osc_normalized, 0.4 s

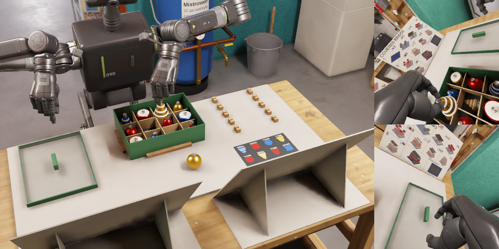R 423 -288 1028, 5 -1 -100, 95 -32 5, 22, tips 15 21 124, 15 73 126, 7 43 74, -10 40 66, -21 39 59. L 487 40 1038, 4 -3 -100, -76 65 -5, 0, tips 15 -38 124, 16 -60 125, 7 -45 62, -10 -42 56, -22 -42 51. Base. Camera 1575 -297 1852, -72 28 -63, 37 93 -1

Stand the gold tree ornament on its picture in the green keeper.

[-0.001, -0.002, 0.000, 0.000, 0.000, 0.000, 0.54, 0.000, 0.000, 0.000, 0.000, 0.000, 0.000, 0.000, 0.000, 0.000, 0.000, 0.000, 0.000, 0.000, 0.000, 0.000, -0.100, -0.195, -0.056, 0.006, 0.003, -0.086, 1.00, 0.000, 0.000, 0.000, 0.000, 0.000, 0.000, 0.000, 0.000, 0.000, 0.000, 0.000, 0.000, 0.000, 0.000, 0.000, 0.000, 0.000, 0.000]
